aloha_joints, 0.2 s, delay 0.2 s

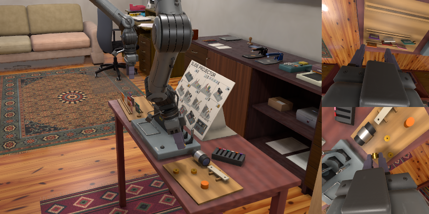R joints -23 44 -61 95 31 -48 84, 119 -299 103, 26 -20 -94, -62 -79 0, 20. L joints 8 62 -56 94 -45 -30 82, 267 398 171, 0 0 -100, -27 -96 0, 59. Torso joints 728. Base. Camera -540 -1175 718, 50 77 -39, 84 -54 1
[0.143, 1.090, -0.969, 1.638, -0.790, -0.522, 1.424, 0.63, -0.404, 0.772, -1.058, 1.666, 0.540, -0.844, 1.473, 0.21, 0.728, 0.000, 0.000, 0.000]

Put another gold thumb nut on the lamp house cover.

[0.142, 1.090, -0.969, 1.639, -0.790, -0.523, 1.424, 0.63, -0.467, 0.746, -0.856, 1.711, 0.207, -0.903, 1.727, 0.00, 0.728, 0.000, 0.000, 0.000]
